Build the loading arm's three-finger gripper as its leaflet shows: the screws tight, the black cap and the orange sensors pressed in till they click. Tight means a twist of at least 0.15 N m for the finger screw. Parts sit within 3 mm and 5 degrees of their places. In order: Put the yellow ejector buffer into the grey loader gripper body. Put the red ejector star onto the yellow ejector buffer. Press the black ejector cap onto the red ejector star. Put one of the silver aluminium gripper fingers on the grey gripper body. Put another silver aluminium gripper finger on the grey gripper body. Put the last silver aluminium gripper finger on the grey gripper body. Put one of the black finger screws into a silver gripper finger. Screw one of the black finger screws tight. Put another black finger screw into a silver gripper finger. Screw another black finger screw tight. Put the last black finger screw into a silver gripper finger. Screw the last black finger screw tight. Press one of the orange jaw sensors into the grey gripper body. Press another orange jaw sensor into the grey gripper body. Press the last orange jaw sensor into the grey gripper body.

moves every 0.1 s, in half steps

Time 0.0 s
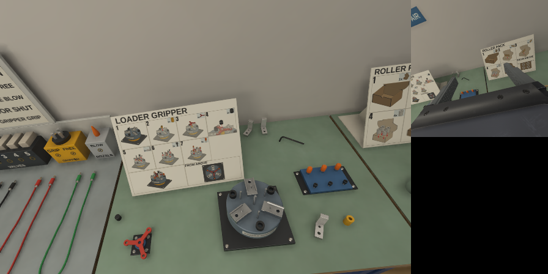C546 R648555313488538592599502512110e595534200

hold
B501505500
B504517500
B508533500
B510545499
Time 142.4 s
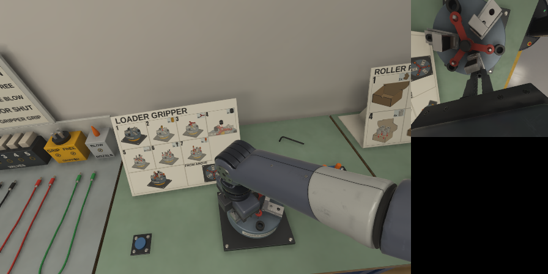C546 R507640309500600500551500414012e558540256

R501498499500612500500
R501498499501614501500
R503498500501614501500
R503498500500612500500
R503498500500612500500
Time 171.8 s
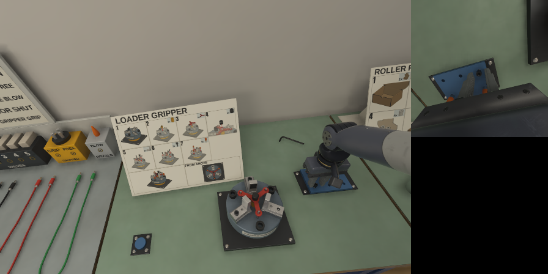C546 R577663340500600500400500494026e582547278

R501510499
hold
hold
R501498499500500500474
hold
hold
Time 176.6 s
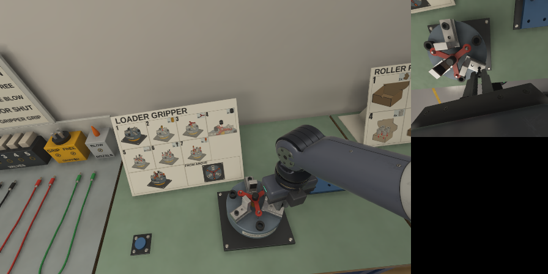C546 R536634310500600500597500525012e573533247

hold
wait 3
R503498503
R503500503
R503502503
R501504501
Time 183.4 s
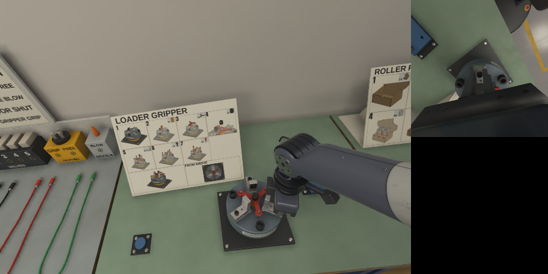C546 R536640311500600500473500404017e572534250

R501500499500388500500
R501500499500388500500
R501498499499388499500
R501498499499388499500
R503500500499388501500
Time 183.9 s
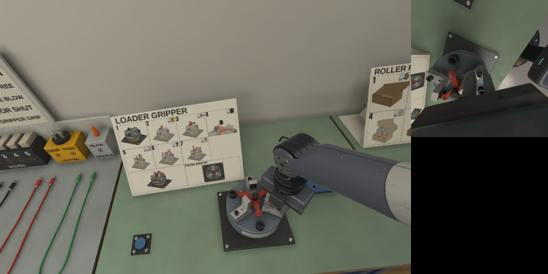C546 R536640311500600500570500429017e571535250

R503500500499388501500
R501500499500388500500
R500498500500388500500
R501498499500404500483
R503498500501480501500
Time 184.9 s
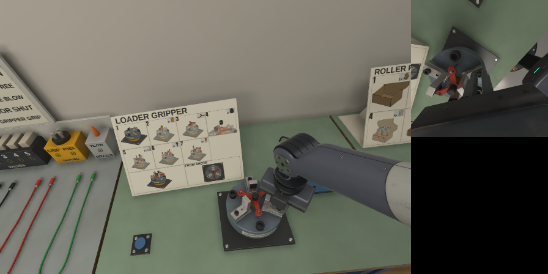C546 R536640311500600500574500433012e571535250

R501498499500612500500
R501498499500612500500
R501498499500614500500
R501498499501612499500
R501498499501614499500
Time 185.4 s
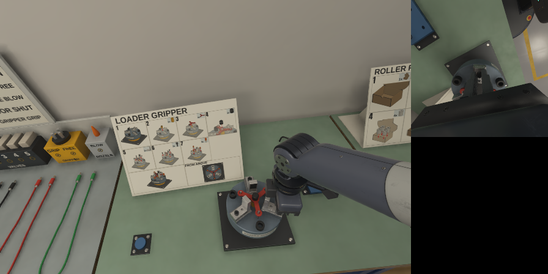C546 R536640311500600500478500402012e571535251

R501498499500612500500
R501498499501612501500
R501498499501612501500
R501498499500612500500
R501498499500612500500
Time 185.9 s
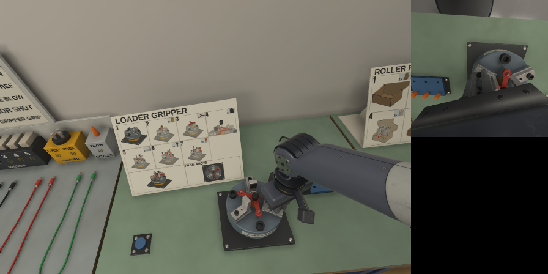C546 R536640311500600500408500461012e571535250

R501498499500614500500
R501498499500614500500
R501498499501614499500
R501498499501612499500
R501498499500612500500
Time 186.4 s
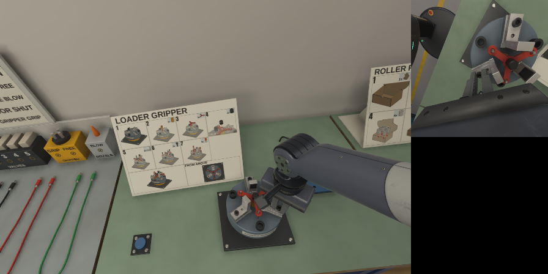C546 R536640311500600500428500569012e571535251

R501498499501612501500
R501498499501612501500
R501498499500612500500
R501498499500614500500
R501498499501612499500
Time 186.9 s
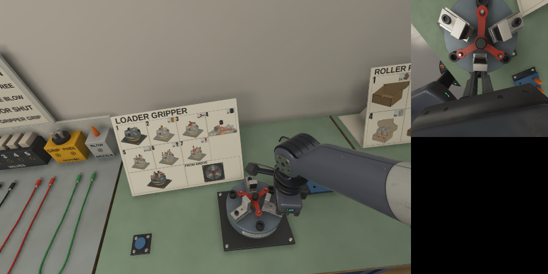C546 R536640311500600500524500597012e571535251

R501498499501612499500
R501498499500604500500
R501496499500566500500
R501496499500524500500
hold
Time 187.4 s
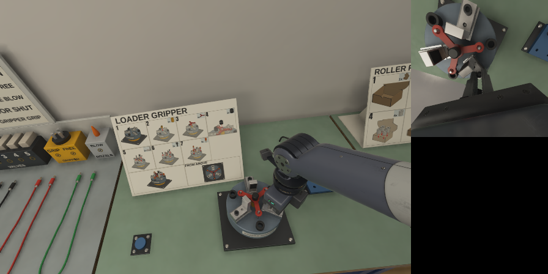C546 R536640311500600500575500566012e571535251

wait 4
R501494499
hold
hold
R501494499501454501510
R501494499501406501505
R501496499500390500500
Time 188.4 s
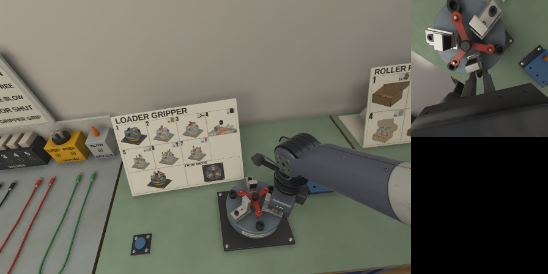C546 R536640311500600501539500592017e572534250

R503500500499388499500
R503500500497388500500
R501500499499388501500
R501500499500388500500
R501498499500388500500
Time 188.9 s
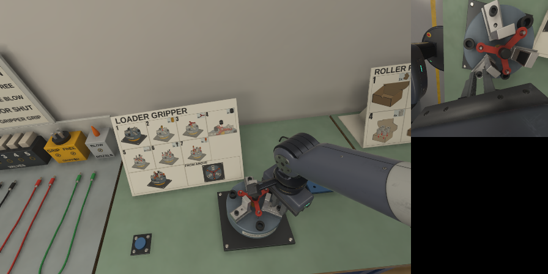C546 R536640311500600500440500580017e571534250

R501498499499388501500
R503498500499388501500
R503500500500388500500
R501500499500388500500
R501500499500386500500
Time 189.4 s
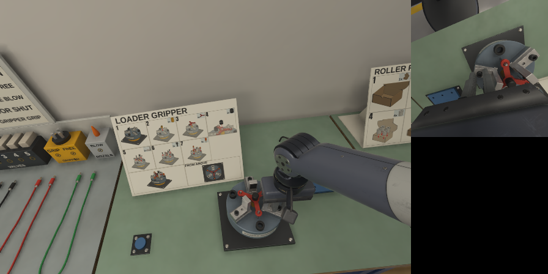C546 R536640311500600500401500487017e572534250

R501498499500388500500
R501498499500388500500
R501498499499388501500
R501500499499388501500
R503500500500388500500
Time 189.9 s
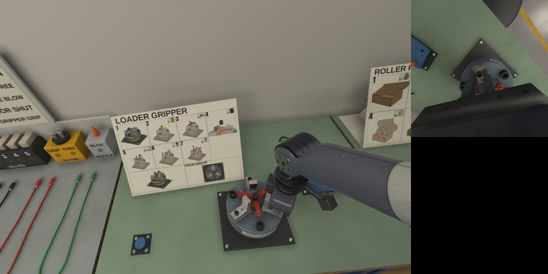C546 R536640311499600500462500408017e572534250

R503500500500388500500
R501498499500386500500
R501498499500388500500
R501498499500388500500
R501500499500386500500
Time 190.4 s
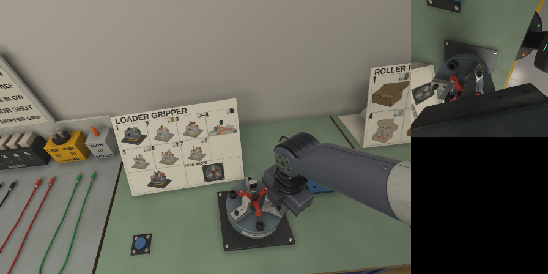C546 R536640311500600500553500415017e572534250

R501500499500386500500
R501498499500388500500
R503498500500388500500
R503498500500388500500
R501500499499404501483
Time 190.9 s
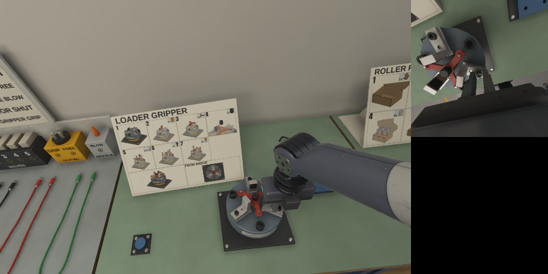C546 R536640311500600500599500514017e572534250

R501500499499482501500
R503498500500566500500
R503498500501604499500
R503498500501612499500
R503498500503614500500
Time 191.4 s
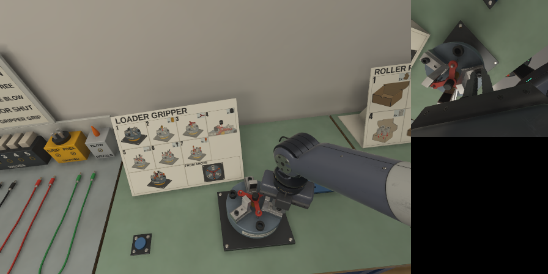C546 R536640311500600500591500459012e572535250

R503498500500612500500
R503498500500612500500
R503498500501612499500
R503498500501612499500
R503498500500614500500
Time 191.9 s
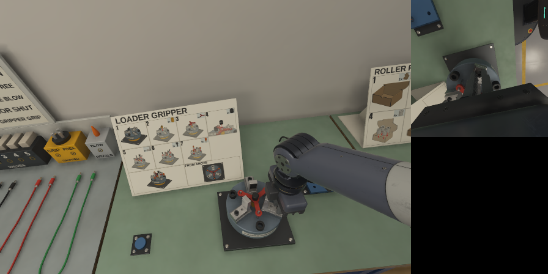C546 R536640311500600500499500400012e571534250

R503498500500614500500
R503498500501614499500
R503498500501614499500
R501498499500612500500
R501498499501612501500
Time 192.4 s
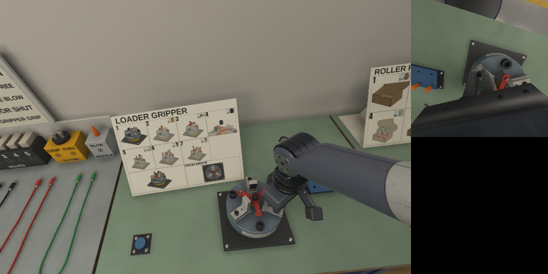C546 R536640311500600500418500443012e571535251

R501498499501612499500
R501498499500612500500
R501498499500612500500
R501498499501614501500
R501498499501612499500
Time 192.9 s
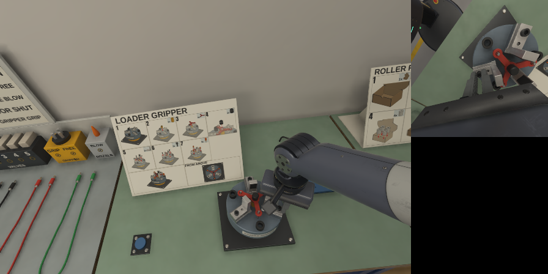C546 R536640311500600500415500552012e572535250

R501498499500612500500
R501496499500614500500
R501496499501614501500
R501496499503612500500
R501496499501612499500
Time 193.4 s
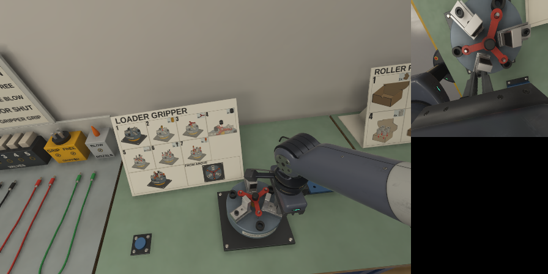C546 R536640311500600500502500600012e572534250

R501496499500612500500
R501496499500614500500
R501496499501604501500
R501496499501564501500
R501496499500524500500
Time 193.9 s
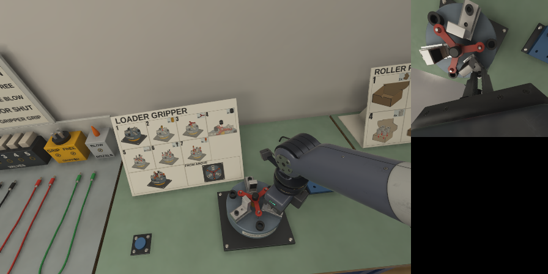C546 R536640311500600500575500566012e572534250

hold
hold
R501496499500454500510
R501496499500406500505
R501496499500388500500
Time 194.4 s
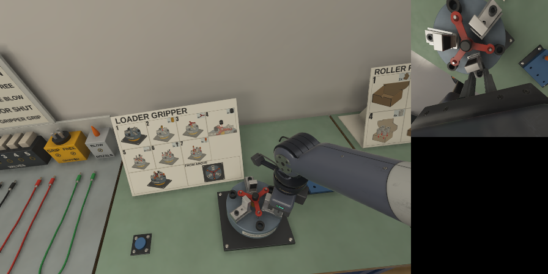C546 R536640311500600500539500592017e572534250

R503500500500388500500
R503500500500388500500
R501500499499388501500
R501498499499386501500
R501498499500388500500
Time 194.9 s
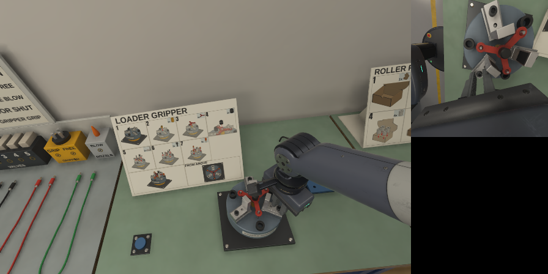C546 R536640311500600500440500580017e572534250

R501500499500388500500
R501500499500388500500
R503500500500388500500
R503498500500386500500
R501498499497388500500
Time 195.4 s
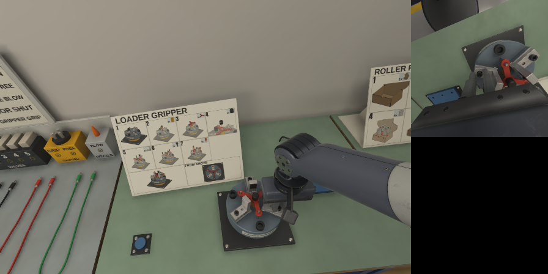C546 R536640311500600500401500487017e572534250

R501498499497388500500
R501500499500388500500
R501500499501388501500
R501498499500386500500
R503498500500386500500
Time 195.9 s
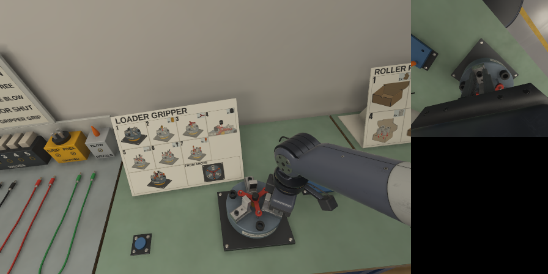C546 R536640311500600500453500412017e572534250

R503500500500388500500
R501500499500388500500
R501498499500388500500
R501498499500388500500
R501498499500388500500
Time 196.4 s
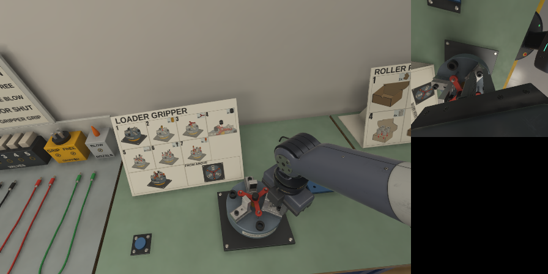C546 R536640311500600500562500421017e572534250

R501500499500388500500
R503500500500388500500
R503500500500386500500
R501498499500386500500
R501498499500404500483
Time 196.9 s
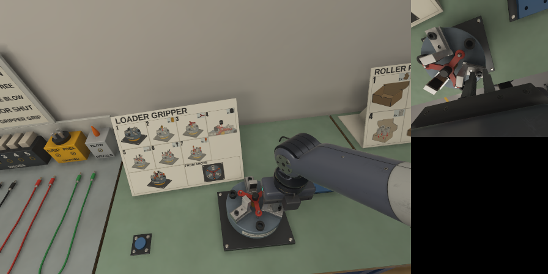C546 R536640311500600500599500514017e572534250

R501498499500482500500
R501500499500564500500
R503500500500604500500
R503500500500614500500
R503500500500614500500
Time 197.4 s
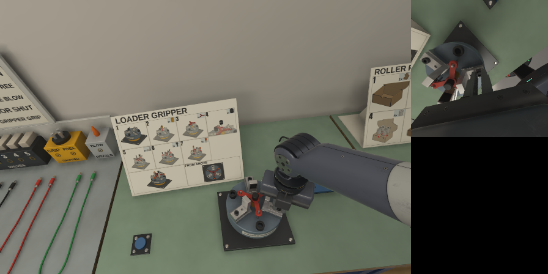C546 R536640311500600500586500450011e572534250

R503498500500612500500
R503498500500614500500
R503498500500614500500
R503498500501612499500
R503498500501612499500
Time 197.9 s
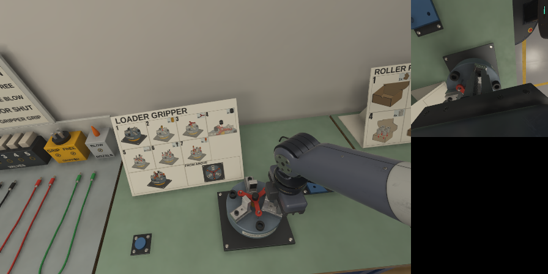C546 R536640311500600500509500400011e572534250

R503498500500612500500
R501498499500612500500
R501498499500612500500
R501498499500612500500
R501498499500612500500
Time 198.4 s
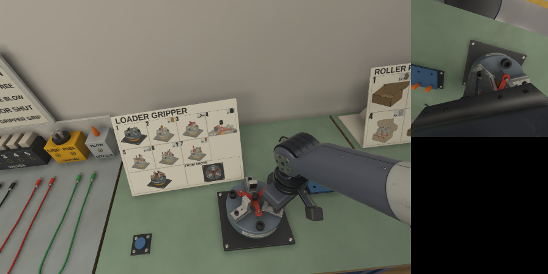C546 R536640311500600500412500452011e572535250

R501498499501612499500
R501498499501612499500
R501498499500612500500
R501498499501614501500
R501498499501614501500
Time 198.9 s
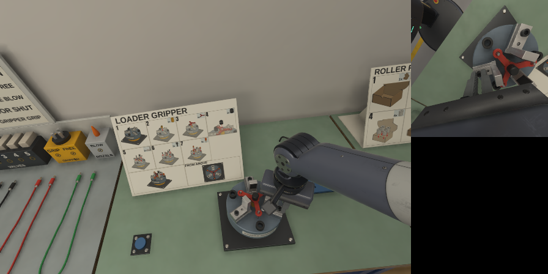C546 R536640311500600500415500552011e572534250

R501498499500612500500
R501498499500612500500
R501498499500612500500
R501498499501612499500
R501498499501612499500
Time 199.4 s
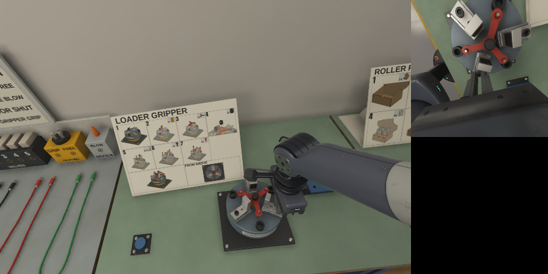C546 R536640311500600500502500600011e571535250

R501498499500614500500
R501498499501614501500
R501498499503606500500
R501498499500566500500
R501498499500522500500
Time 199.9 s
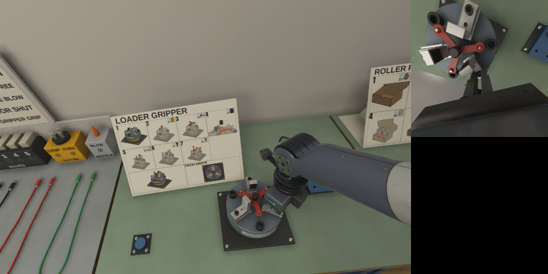C546 R536640311500600500575500566011e572534250

R501498499500504500500
hold
hold
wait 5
R501500499500452500510
R501500499500406500506
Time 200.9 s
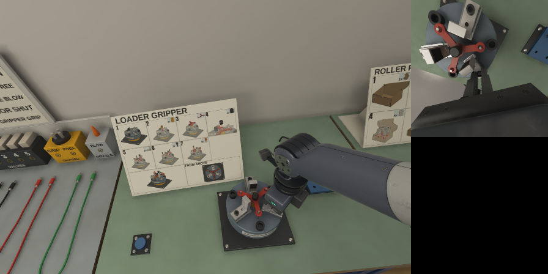C546 R536640311500600500566500575015e572534250

R503498500500388500500
R503498500500388500500
R501500499499388501500
R501500499499388501500
R503498500500388500500
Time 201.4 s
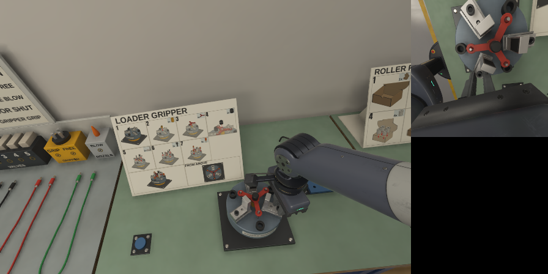C546 R536640311500600500467500594017e572534250

R501498499500388500500
R501500499500388500500
R501500499500388500500
R501498499500388500500
R501498499500388500500
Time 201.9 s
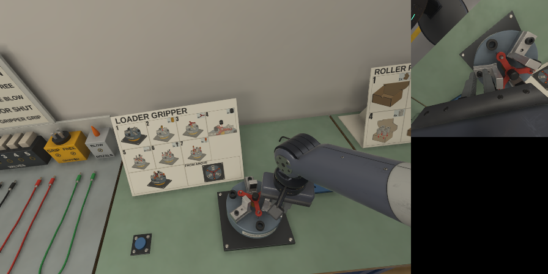C546 R536640311500600500402500518017e572534250

R503500500499388499500
R503500500499388499500
R501498499499388501500
R501498499499388501500
R501500499500388500500
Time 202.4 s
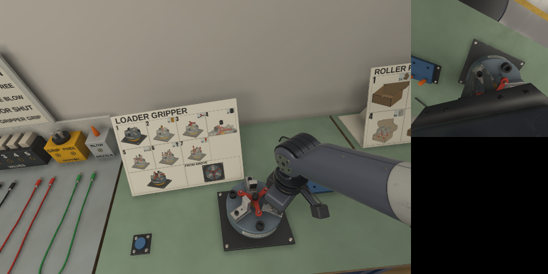C546 R536640311500600500435500424017e572534250

R500500500500388500500
R501498499500388500500
R503498500500386500500
R503498500500388500500
R501500499500388500500
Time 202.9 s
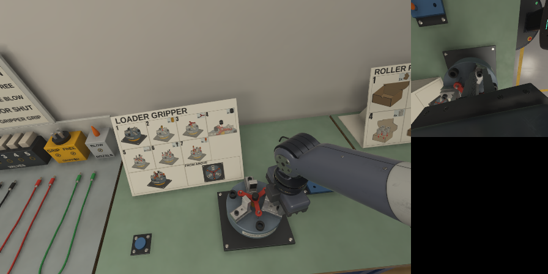C546 R536640311500600500534500406017e572534250

R501500499500388500500
R501498499500388500500
R501498499499388501500
R501498499499386501500
R503500500500386500500
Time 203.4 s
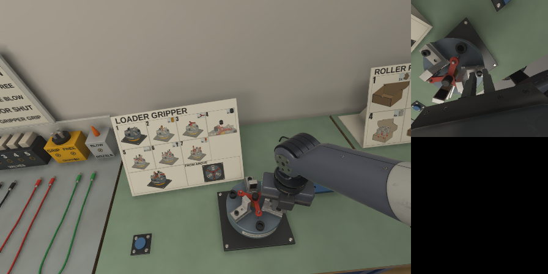C546 R536640311500600500599500483017e572534250

R503500500500402500483
R501500499500482500500
R501498499500566500500
R503498500500604500500
R503498500500612500500
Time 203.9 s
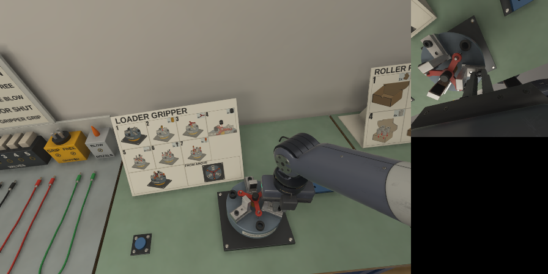C546 R536640311500600500598500479012e571535250

R503498500501614499500
R503498500501614499500
R503498500501612499500
R503498500500612500500
R503498500500614500500
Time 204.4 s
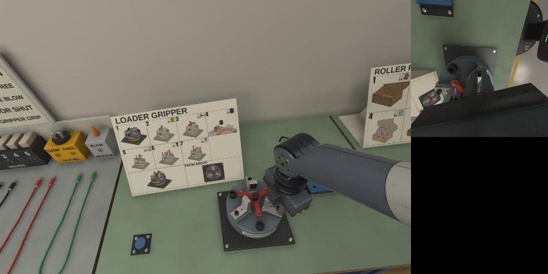C546 R536640311500600500531500405012e571535251

R503498500501614499500
R503498500501612499500
R503498500501610499500
R501498499500612500500
R501498499501612501500
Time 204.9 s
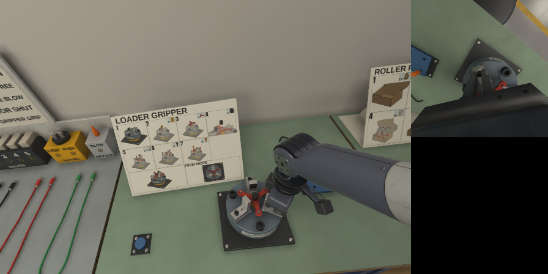C546 R536640311500600500432500427012e571535251

R501498499503612500500
R501498499500614500500
R501498499500612500500
R501498499500612500500
R501498499500614500500
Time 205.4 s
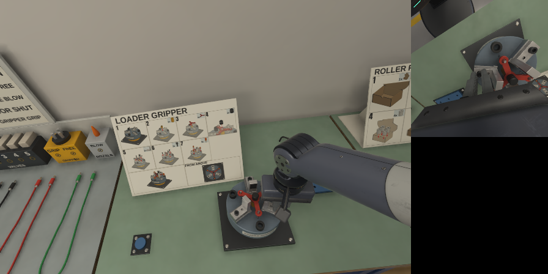C546 R536640311500600500401500512012e571535250

R503498500501614501500
R503498500501614501500
R501498499500606500500
R501498499500566500500
R501498499500524500500
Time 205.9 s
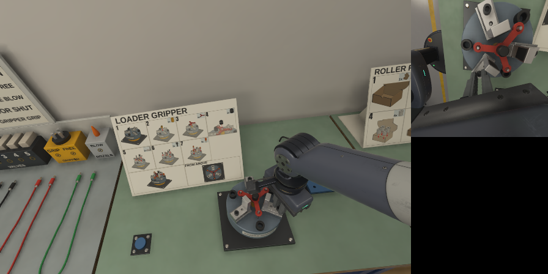C546 R536640311500600500458500591012e572534250

hold
hold
R501498499500546500500
R501498499500586500500
R501498499500564500500
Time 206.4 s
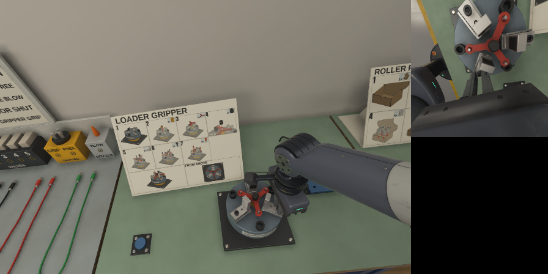C546 R536640311500600500490500599013e572534250

R501500499500524500500
hold
hold
R501500499500502500510
R501500499500502500505
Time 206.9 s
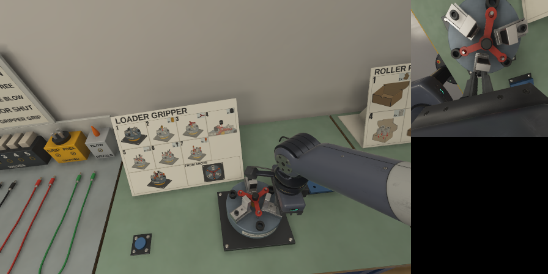C546 R536640311500600500501500600016e572534250

hold
R503498500
hold
hold
hold
R501498499500498500483
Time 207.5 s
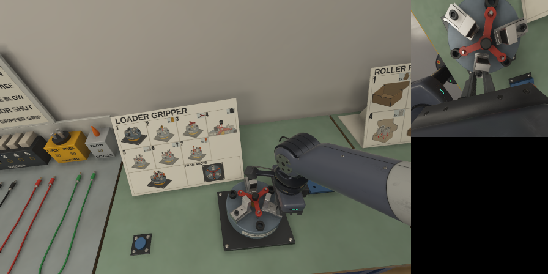C546 R536640311500600500501500600017e572534250

hold
hold
hold
R501500499500520500500
R501500499500552500500
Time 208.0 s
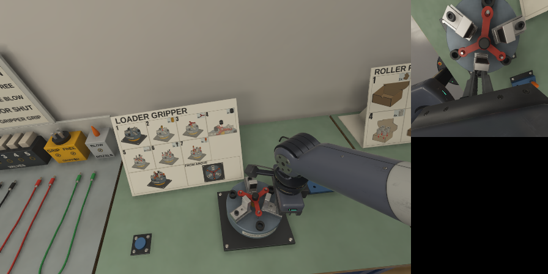C546 R536640311500600500511500599012e572534250

R501500499500576500500
R501500499500584500500
R501500499500566500500
R501500499500532500500
R503498500500510500500
